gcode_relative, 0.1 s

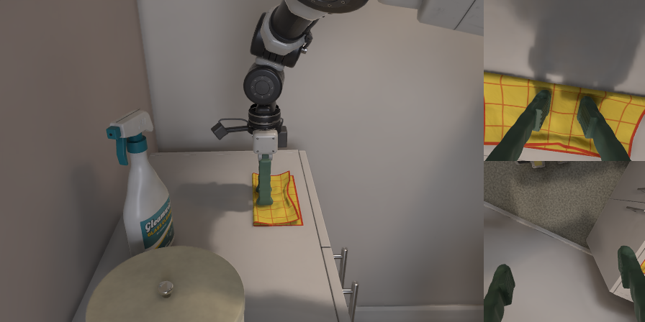R 429 50 1173, 0 0 -100, 0 100 0, 124. L 646 422 816, 1 0 -100, 82 -57 0, 34. Camera 40 877 1298, 74 -49 -47, -56 -82 -3

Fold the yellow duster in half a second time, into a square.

T2 G91 G1 X0.0 Y0.0 Z0.0 A0.0 B0.0 C0.0 S23.9
